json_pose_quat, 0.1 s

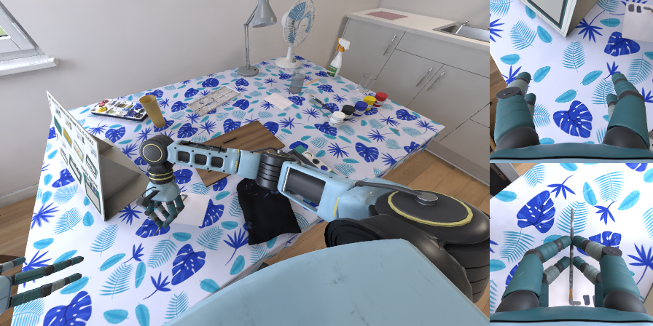R 375 107 71, -44 30 -85, 56 83 0, 0, tips 19 -7 130, 19 9 130, -19 9 131, -19 -8 131. L 351 362 121, 46 -21 -86, -42 -91 0, 112, tips 19 66 131, 19 -66 131, -19 -66 131, -19 66 131. Base. Head -26 52. Camera 120 -31 566, 55 -27 -79, -44 -90 0
{"right": {"position": [0.375, 0.107, 0.071], "rotation": [0.262, -0.282, -0.919, -0.080], "gripper": 0.000, "thumb": [0.019, -0.007, 0.130], "index": [0.019, 0.009, 0.130], "middle": [-0.019, 0.009, 0.131], "ring": [-0.019, -0.008, 0.131]}, "left": {"position": [0.351, 0.362, 0.121], "rotation": [0.056, 0.943, -0.210, 0.254], "gripper": 0.112, "thumb": [0.019, 0.066, 0.131], "index": [0.019, -0.066, 0.131], "middle": [-0.019, -0.066, 0.131], "ring": [-0.019, 0.066, 0.131]}, "base": [0.000, 0.000, 0.000], "head": [-0.454, 0.909]}

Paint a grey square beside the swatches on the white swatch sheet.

{"right": {"position": [0.374, 0.108, 0.068], "thumb": [0.019, 0.005, 0.124], "index": [0.020, -0.010, 0.121], "middle": [-0.018, -0.009, 0.122], "ring": [-0.018, 0.008, 0.123]}, "left": {"rotation": [0.055, 0.943, -0.210, 0.254]}}
